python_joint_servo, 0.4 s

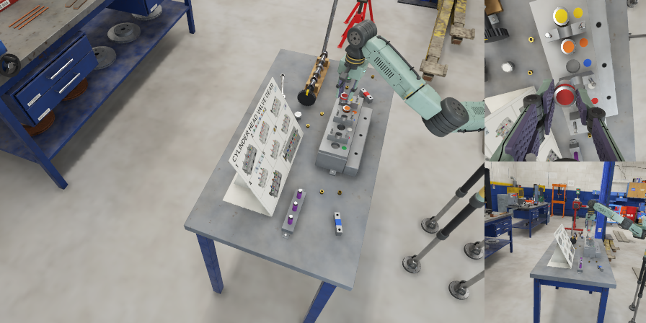R joints -69 110 72 76 -107 -111 77, 706 260 229, 0 0 -100, -100 -1 0, 29. Torso joints 602. Base. Camera 407 1252 1107, 38 -47 -80, -80 -60 -3
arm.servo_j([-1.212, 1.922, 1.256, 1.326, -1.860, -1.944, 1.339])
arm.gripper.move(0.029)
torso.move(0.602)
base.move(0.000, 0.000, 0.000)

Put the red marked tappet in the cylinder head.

arm.servo_j([-1.361, 1.908, 1.282, 1.322, -1.843, -1.923, 1.505])
arm.gripper.move(0.019)
